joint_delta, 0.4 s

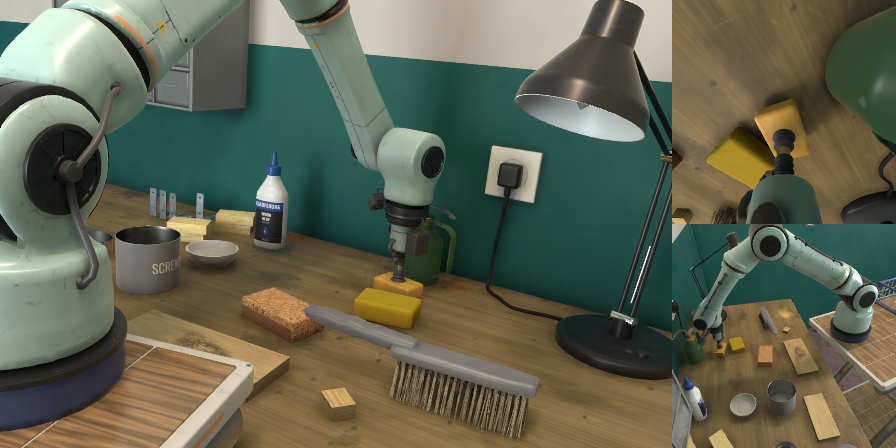R joints 8 52 -13 93 17 37 -87, 795 -287 32, 0 0 -100, 84 -53 0, 0. Camera -117 -438 385, 92 26 -28, 30 -95 8

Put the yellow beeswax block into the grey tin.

R440412476566495524536500
